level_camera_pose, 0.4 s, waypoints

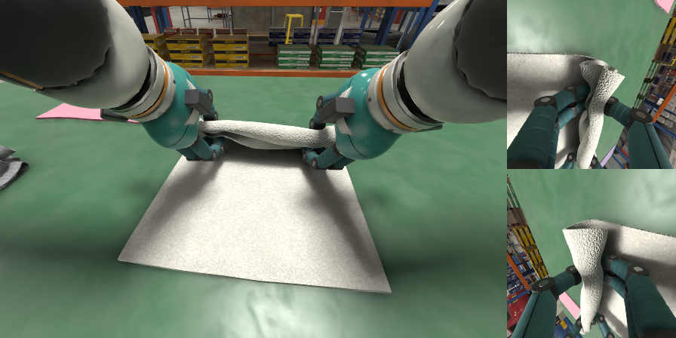R 96 179 259, -17 73 66, 0 67 -74, 4, tips 0 -11 144, 12 10 145, -12 10 144. L -66 177 275, 20 73 65, 3 -67 74, 5, tips 0 13 144, 12 -9 144, -12 -9 144. Base. Head 0 43. Camera 1038, 0 68 73, 100 0 0
R524545315483573566500567426004t500500500i500500500m500500500 L483544319520573565503433574005t500500500i500500500m500500500 B500500500 E500500

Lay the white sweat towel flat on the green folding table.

R524545313484579559500560420000t500519490i500487495m500488495 L483545317520579558503440580000t500482490i500513495m500511495
